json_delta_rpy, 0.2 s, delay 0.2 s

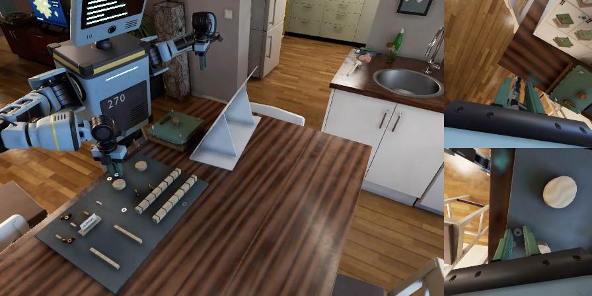R 354 -289 19, 0 0 -100, 88 48 0, 22. L 290 334 217, 1 -1 -100, 44 -90 1, 29. Base. Camera 1154 -691 780, -46 63 -63, 81 59 0

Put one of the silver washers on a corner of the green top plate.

{"right": {"grip": 0.15}}
